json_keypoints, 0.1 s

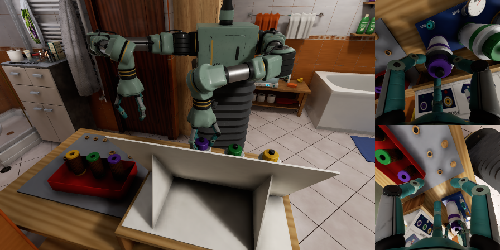R 383 -400 249, 0 0 -100, -26 97 0, 62, tips 0 -39 147, 34 19 147, -33 19 147. L 500 -146 190, 0 0 -100, 9 100 0, 52, tips 0 33 146, 30 -17 146, -30 -17 146. Base. Camera 1042 -192 626, -83 0 -55, 1 100 -2
{"right": {"points": [382.7, -400.4, 368.7, 393.6, -439.6, 248.7, 372.3, -360.9, 248.8], "thumb": [0.0, -39.0, 147.0], "index": [33.6, 19.1, 146.6], "middle": [-33.4, 19.4, 146.5]}, "left": {"points": [500.3, -146.2, 309.8, 503.3, -110.1, 189.8, 496.8, -182.2, 189.8], "thumb": [0.0, 33.3, 146.5], "index": [29.9, -17.0, 146.1], "middle": [-30.4, -17.2, 146.4]}, "base": [0.0, 0.0, 0.000]}

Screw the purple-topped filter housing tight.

{"right": {"points": [382.6, -400.2, 368.8, 393.5, -439.4, 248.7, 372.3, -360.8, 248.8], "thumb": [0.0, -38.9, 147.0], "index": [33.0, 19.1, 146.2], "middle": [-33.0, 18.8, 146.3]}, "left": {"points": [500.2, -146.1, 309.7, 487.7, -115.0, 189.7, 511.8, -176.9, 189.6], "thumb": [0.0, 32.9, 146.6], "index": [27.2, -15.7, 146.1], "middle": [-26.4, -15.2, 146.9]}, "base": [0.0, -0.1, 0.000]}
